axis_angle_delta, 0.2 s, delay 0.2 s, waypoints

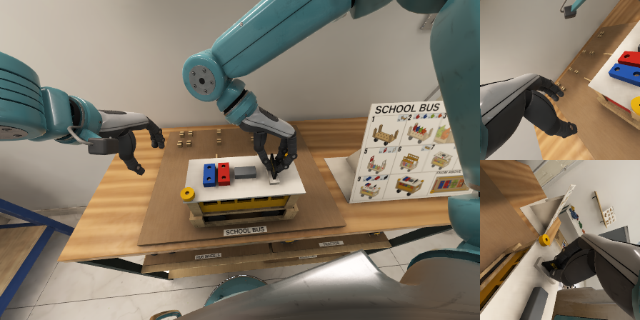R 344 -160 200, -35 -2 -94, -26 -96 12, 2, tips 16 36 124, 24 52 126, 6 54 125. L 440 109 214, 0 1 -100, -91 41 0, 63, tips 15 -7 124, 24 -86 125, 7 -86 125. Base. Head -16 50. Camera 151 -22 485, 62 -18 -77, -28 -96 0

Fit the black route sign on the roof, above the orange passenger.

right position: 0.0 0.0 -0.2; rotation: 0.61 -0.75 -0.24 0.2; gripper: 0.0; thumb: 0.1 0.3 -0.1; index: -0.1 -0.2 -0.1; middle: 0.0 -0.1 0.0
left position: 0.0 0.0 0.0; gripper: 6.4; thumb: 0.0 0.0 0.0; index: 0.0 0.0 0.0; middle: 0.0 0.0 0.0
base: 0.0 0.0 0.0
head: 0.1 -0.1
